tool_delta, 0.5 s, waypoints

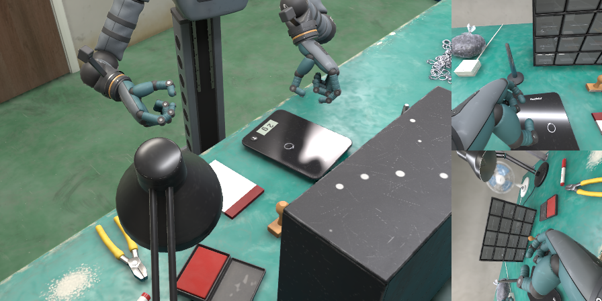R -117 602 837, 99 -15 -3, 4 42 -90, 7, tips 17 30 106, 18 60 107, 7 43 74, -10 40 66, -21 39 59. L 170 680 926, -28 86 -42, -89 -8 44, 19, tips 17 -23 106, 17 -70 108, 6 -44 74, -10 -40 66, -21 -39 59. Camera 1581, -2 66 75, 100 3 0

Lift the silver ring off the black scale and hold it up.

R480535521511500531497t500503501i500501500m499500500r500500501l499500500 L514521579512466492501t500501500i499498500m500500500r500500500l501500500
